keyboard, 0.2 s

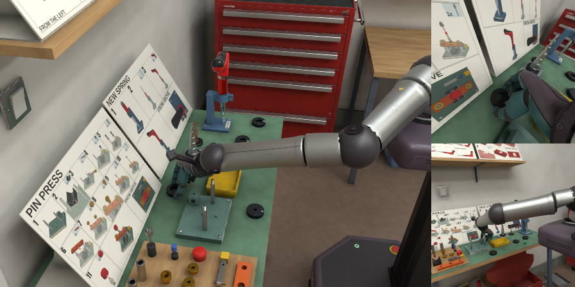R -122 878 983, -40 91 -8, -20 0 98, 31, tips 15 15 124, 15 77 126, 6 44 75, -10 40 66, -21 39 60. Camera 895, 0 59 81, 100 0 0

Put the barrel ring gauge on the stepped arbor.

> x16 thumb 1 6 -1 index 1 -5 -1 middle 0 0 -2 ring 0 0 -2 little 0 0 -2
